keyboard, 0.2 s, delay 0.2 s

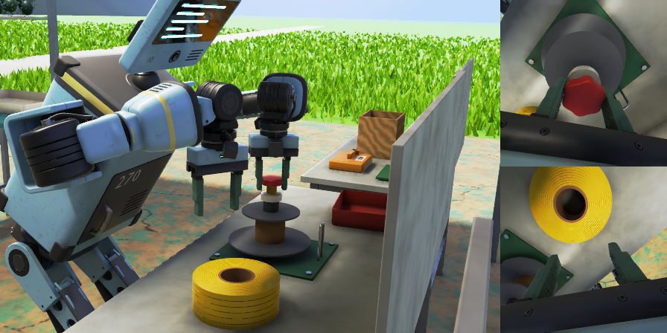R -55 365 1090, 0 100 0, -85 0 -53, 68. L 62 388 1332, 0 100 0, 99 0 12, 48. Base. Camera 1361, 1 25 97, 100 -3 0

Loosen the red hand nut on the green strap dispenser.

L> d1 q22 x10
